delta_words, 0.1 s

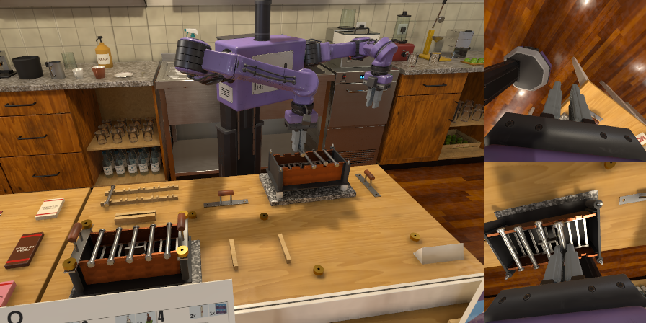R 183 469 926, -1 100 1, -99 -1 -17, 9. L 528 424 1220, 0 100 0, 59 0 -81, 18. Base. Camera 636, 0 49 87, 100 0 0

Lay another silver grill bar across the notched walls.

R right 3 down 5 near 1 ccw 1 close 9 L left 1 up 1 B500500500
